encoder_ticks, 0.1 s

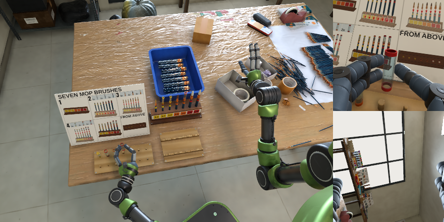R joints 25 5 131 0 -70 0, 598 -461 1160, 88 -41 26, -23 11 97, 126, tips 0 -75 146, 12 74 147, -12 74 147. L joints 16 4 75 94 -72 -12, 653 199 846, 96 -27 0, -27 -96 0, 13, tips 0 16 145, 12 -14 147, -12 -14 146. Torso joints 583. Base. Camera 195 296 1912, 41 -32 -85, -57 -82 3
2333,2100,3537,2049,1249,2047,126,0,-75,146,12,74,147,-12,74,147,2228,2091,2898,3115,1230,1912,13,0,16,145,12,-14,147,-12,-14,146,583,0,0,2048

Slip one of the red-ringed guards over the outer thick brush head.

2333,2100,3536,2049,1249,2047,126,0,-75,146,12,74,147,-12,74,147,2163,2054,3013,3095,1282,1988,0,0,11,144,12,-9,146,-12,-11,145,583,0,0,2048
